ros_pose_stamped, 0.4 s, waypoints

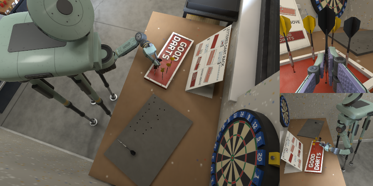R 577 25 85, 39 -91 -13, -92 -39 1, 5. Base. Camera 406 -584 1096, 2 37 -93, 99 -11 -3
pose: {position: {x: 0.5773, y: 0.0245, z: 0.0852}, orientation: {x: 0.628, y: -0.411, z: 0.549, w: 0.369}}
gripper: {position: 0.0054}
base: {forward: 0.0000, left: 0.0000, turn_left: 0.000}

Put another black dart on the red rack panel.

pose: {position: {x: 0.5781, y: 0.0246, z: 0.0771}, orientation: {x: 0.628, y: -0.411, z: 0.548, w: 0.369}}
gripper: {position: 0.0000}
base: {forward: -0.0005, left: 0.0004, turn_left: 0.000}
